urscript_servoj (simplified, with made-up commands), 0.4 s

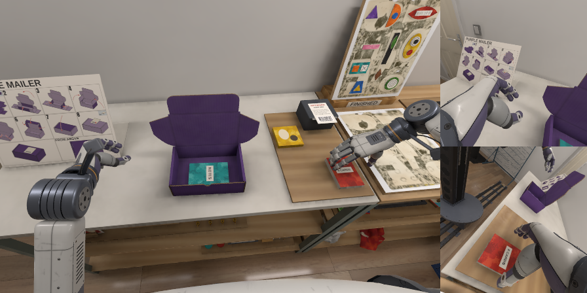R joints 48 71 -64 69 122 -78 -104, 454 -480 924, 0 1 -100, 1 100 1, 96, tips 15 -14 122, 21 107 123, 4 108 124, -12 108 121, -28 106 101. L joints -6 11 1 139 2 -73 63, 488 231 1041, 53 -42 -73, -72 -68 -13, 30, tips 15 -24 124, 24 -69 126, 6 -69 125, -10 -40 67, -21 -39 60. Torso joints 797. Base. Head -6 52. Camera 125 -7 1502, 61 -6 -79, -10 -100 0
right: servoj([0.8333, 1.2476, -1.1212, 1.2006, 2.1253, -1.3648, -1.8188])
right: rq_move(0)
right: set_thumb([0.015, -0.014, 0.122])
right: set_index([0.021, 0.107, 0.123])
right: set_middle([0.004, 0.108, 0.124])
right: set_ring([-0.012, 0.108, 0.121])
right: set_little([-0.028, 0.106, 0.101])
left: servoj([-0.1105, 0.1972, 0.0169, 2.4200, 0.0264, -1.2811, 1.0937])
left: rq_move(175)
left: set_thumb([0.015, -0.024, 0.124])
left: set_index([0.024, -0.069, 0.126])
left: set_middle([0.006, -0.069, 0.125])
left: set_ring([-0.010, -0.040, 0.067])
left: set_little([-0.021, -0.039, 0.060])
set_torso([0.797])
set_base([0.000, 0.000, 0.0000])
set_head([-0.0989, 0.9063])

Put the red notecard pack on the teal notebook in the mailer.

right: servoj([0.8280, 1.2233, -1.1414, 1.1670, 2.1252, -1.3483, -1.8431])
right: set_thumb([0.015, -0.015, 0.122])
right: set_index([0.021, 0.108, 0.123])
right: set_ring([-0.013, 0.108, 0.121])
left: servoj([-0.1102, 0.1969, 0.0166, 2.4182, 0.0262, -1.2805, 1.0936])
left: set_ring([-0.010, -0.041, 0.066])
set_base([0.000, 0.000, 0.0001])
